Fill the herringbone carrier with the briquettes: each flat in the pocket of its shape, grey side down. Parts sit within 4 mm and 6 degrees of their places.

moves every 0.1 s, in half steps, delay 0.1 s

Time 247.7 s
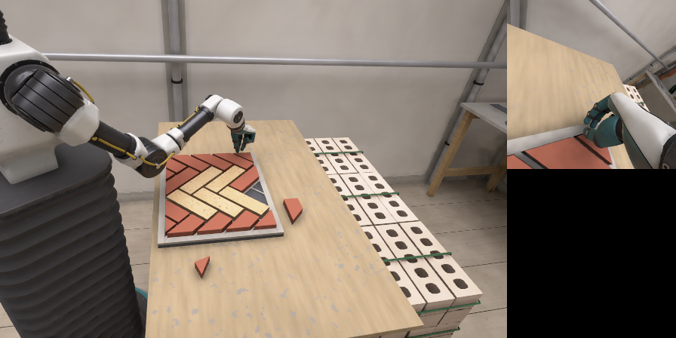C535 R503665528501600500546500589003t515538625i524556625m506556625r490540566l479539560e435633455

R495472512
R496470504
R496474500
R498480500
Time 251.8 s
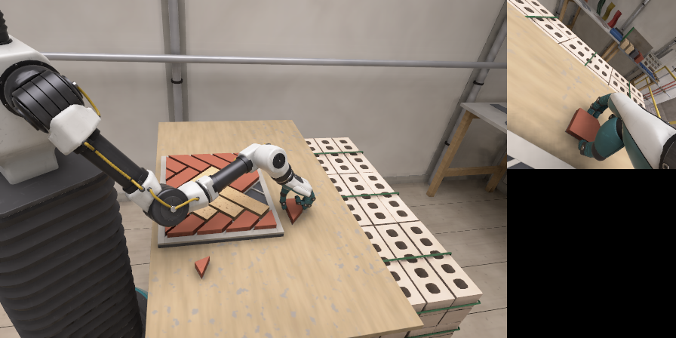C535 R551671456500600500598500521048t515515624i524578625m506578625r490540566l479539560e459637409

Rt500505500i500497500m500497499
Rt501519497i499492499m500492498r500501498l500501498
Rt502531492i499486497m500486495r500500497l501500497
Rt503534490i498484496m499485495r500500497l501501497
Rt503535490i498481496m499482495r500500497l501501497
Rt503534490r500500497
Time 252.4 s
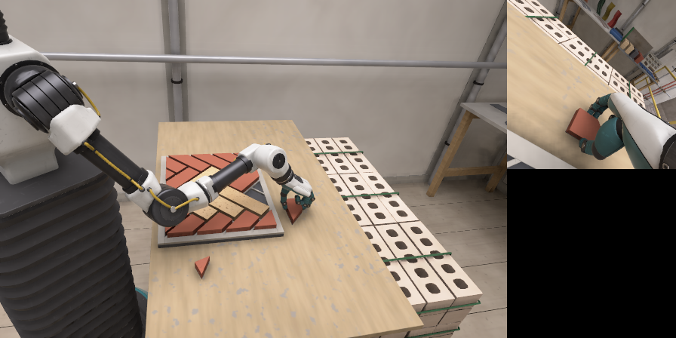C535 R551671456500600500598500521043t515518624i523576625m506576625r490540563l479539557e459637409

Rr500500497l500500498
Rr500500497l500500498
R496494500
Rr500501497l500501498
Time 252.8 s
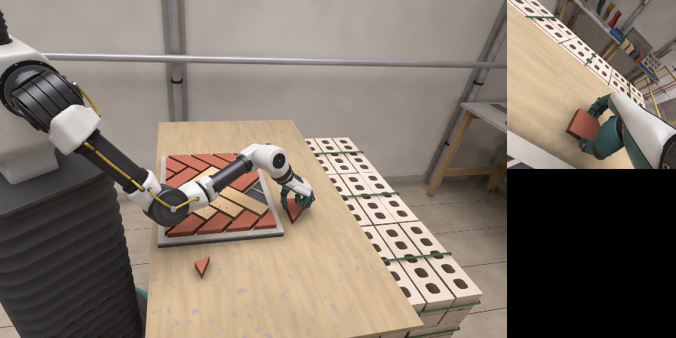C535 R551671456500600500598500521043t515518624i523576625m506576625r490540559l479540554e459637409

hold
hold
R498480500r500501499l500501499
R496464502500498500500
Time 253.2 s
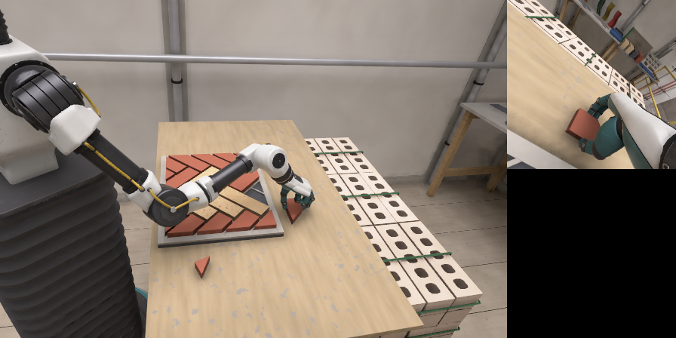C535 R551671456500600500598500521043t515517624i523576625m506576625r490541557l478541552e459637409

R492446503500494502500
R482438505500488504500r499501499l500500499
R469444510498478504500
R457460515498470506500
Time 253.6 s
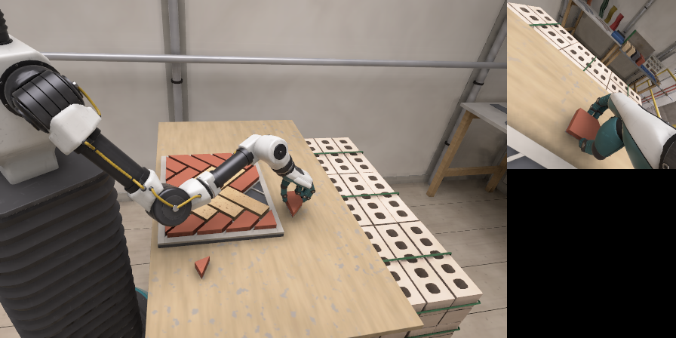C535 R548661456499600500596502527043t515517624i523576625m506576625r490542556l478542551e461635407

R448474518497464510500
R446482518495462510500
R446490520495462510500
R448496520495462510500
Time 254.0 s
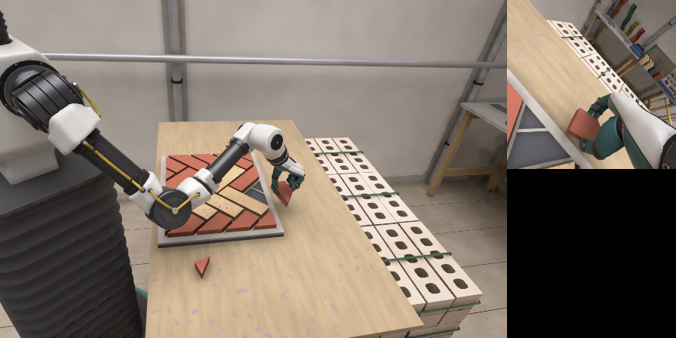C535 R538656460494600495586508551043t515517624i523576625m506576625r489542556l478542551e461635404

R446498520493462508500
R446500520493464508500
R448504518493464508500
R455504517496468506500
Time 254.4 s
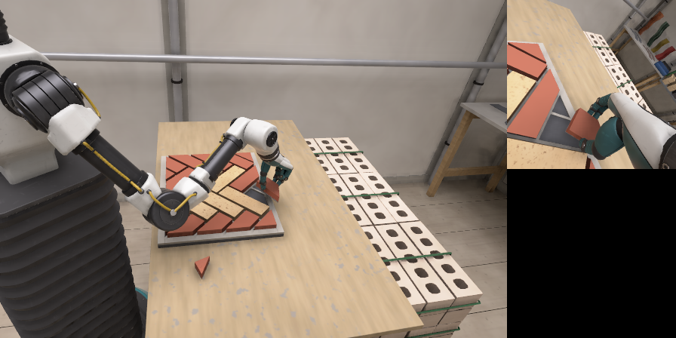C535 R527657464490599489568515572043t515517624i523576625m506576625r489542556l478542551e459637405

R463504513496474504500
R473502510496482504500
R484500505498490502500
hold
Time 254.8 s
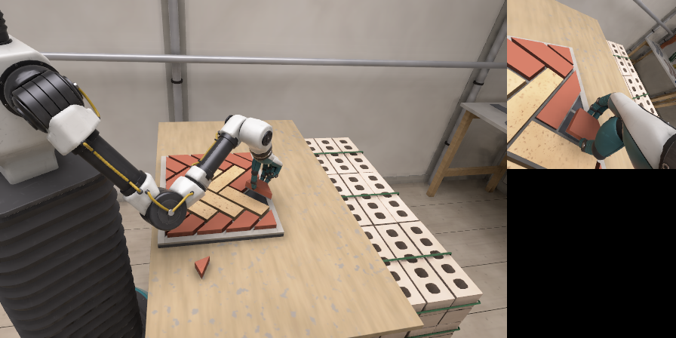C535 R521659466490598484554519582043t515517624i523576625m506576625r489542556l478542551e458638407

hold
hold
R498504500
R498514500498500500500
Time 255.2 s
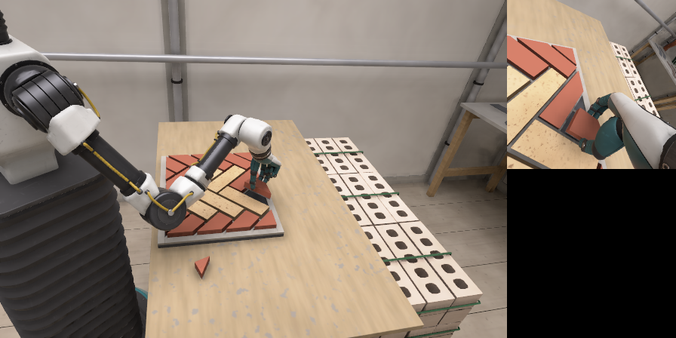C535 R521659466490598484554519582043t515517624i523576625m506576625r489542556l478542551e457638406

R498520500
R498520502498500500500
R498518502
R498516502
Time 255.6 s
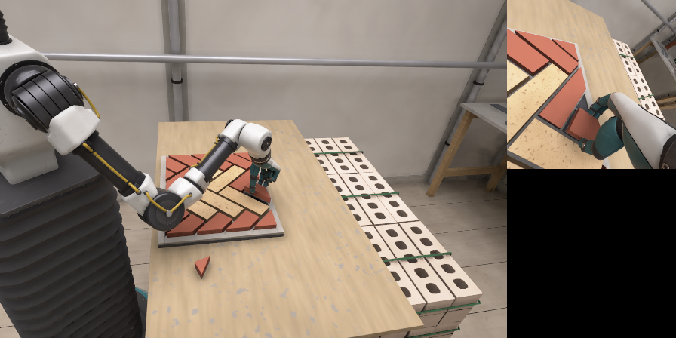C535 R521665466489598482554521582043t515517624i523576625m506576625r489542556l478542551e456639408

R498510502
R498504502
R498500502
hold
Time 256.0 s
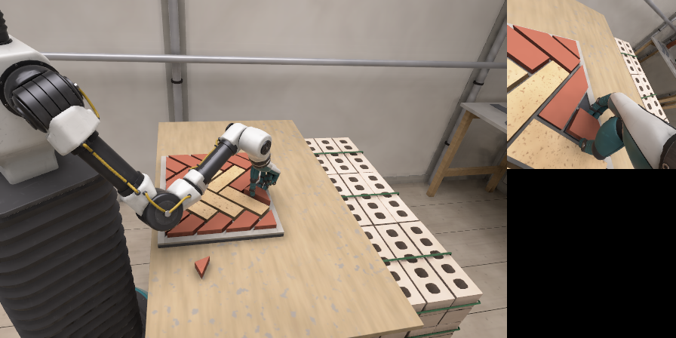C535 R521667466489598482554521582043t515517624i523576625m506576625r489542556l478542551e455640408

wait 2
Rt501518497i500491499m500491498
R498492500t499500500i500499500m500499500
R498480500t500498500i500502500m500502500
R498466498500502500500t500496500i499504500m500504500
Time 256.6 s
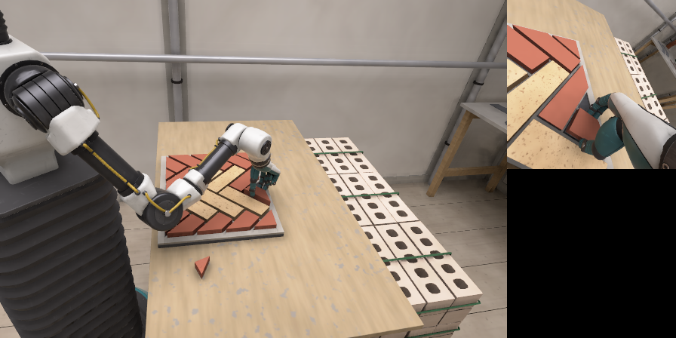C535 R521667467489598482554521582045t515516625i524576626m506576626r489542556l478542551e455640408

R504460494504510498500t500490500i500511500m500510500r500499502l500499501
R515462489508518495500t500491500i500508500m500508500r501497503l501497503
R521474482511524491500t500495500r500499506l500499504
R526484480513530489500r500499504l501499503
